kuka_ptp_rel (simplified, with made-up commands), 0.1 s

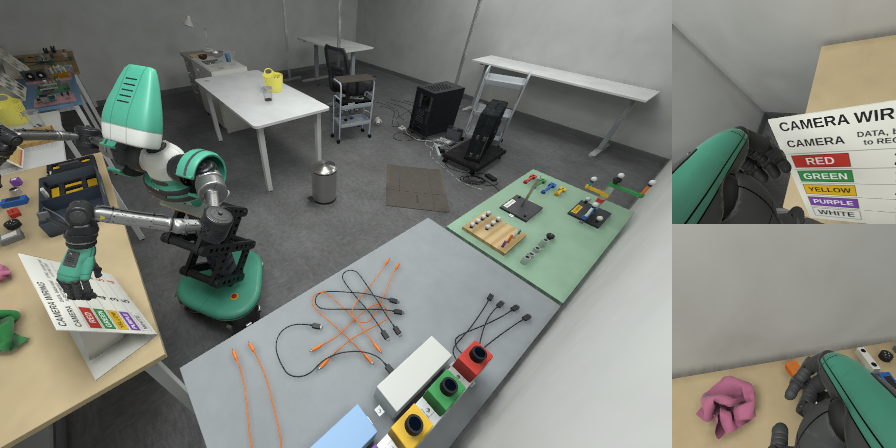R joints 113 103 -75 124 67 -86 92, 440 -468 1109, 44 20 -87, 42 -91 0, 15, tips 17 26 107, 17 68 108, 6 44 74, -10 41 65, -22 39 59. L joints 91 50 -53 95 69 -100 49, 566 236 1079, -15 -14 -98, -97 -18 17, 38, tips 15 -22 123, 21 -74 125, 4 -77 125, -13 -79 122, -28 -81 109. Torso joints 213. Base. Camera 749 1035 1748, -69 -26 -68, -37 93 2

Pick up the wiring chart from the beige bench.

R: GRIP(15.0)
L: PTP_REL {A1 2.55, A2 -4.89, A3 -1.73, A4 -5.26, A5 -0.17, A6 -0.06, A7 -5.25}
L: GRIP(47.6)
